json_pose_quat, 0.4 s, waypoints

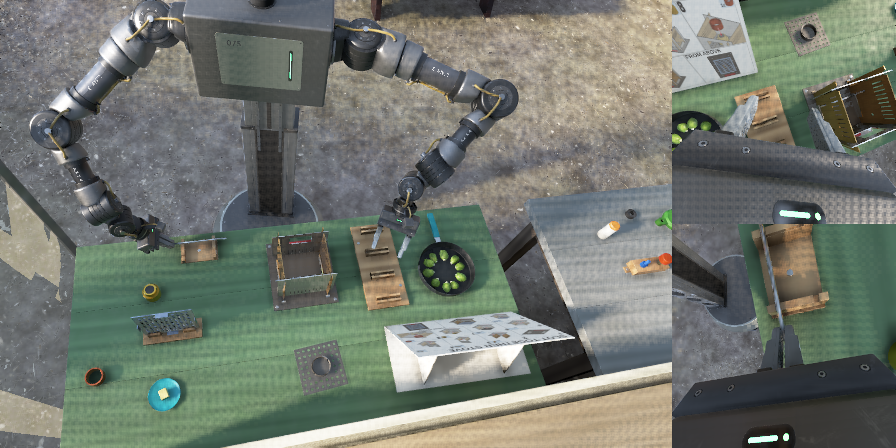R 399 -290 30, -9 49 -87, 98 19 0, 5. L 477 392 257, 54 -18 -82, -32 -95 0, 70. Base. Camera 1062 110 1460, -48 9 -87, -1 99 11
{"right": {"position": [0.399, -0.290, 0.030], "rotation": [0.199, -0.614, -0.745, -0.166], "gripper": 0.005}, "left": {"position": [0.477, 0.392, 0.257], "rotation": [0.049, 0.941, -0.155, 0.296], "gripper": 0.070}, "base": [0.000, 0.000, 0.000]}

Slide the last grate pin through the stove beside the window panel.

{"right": {"position": [0.403, -0.282, 0.050], "rotation": [0.198, -0.614, -0.745, -0.166], "gripper": 0.000}}
